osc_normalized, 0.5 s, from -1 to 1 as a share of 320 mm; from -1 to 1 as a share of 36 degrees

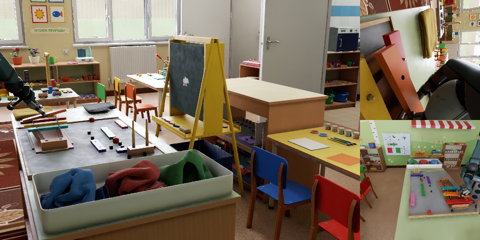R 94 608 101, 49 42 -76, -65 76 0, 14, tips 15 27 124, 15 66 125, 7 45 63. Base. Camera 1193 -979 534, -25 93 -25, 97 26 0

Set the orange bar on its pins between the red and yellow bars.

[-0.012, -0.009, -0.001, 0.000, 0.011, 0.011, 0.99, 0.000, 0.000, 0.000, 0.000, 0.000, 0.000, 0.000, 0.000, 0.000, 0.000, 0.000, 0.000]
